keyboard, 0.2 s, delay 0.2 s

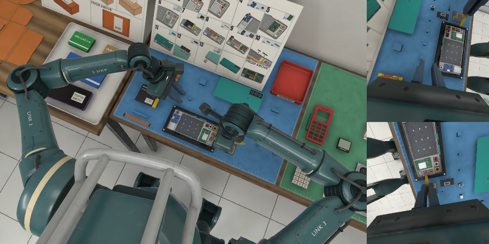R 108 887 216, -7 100 2, 40 1 92, 7. L -21 901 359, 51 83 -22, -40 0 -92, 18. Base. Camera 949, -1 96 29, 100 1 0

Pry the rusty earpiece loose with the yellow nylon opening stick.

R> x7 L> d14 f1 s36 k2 l5
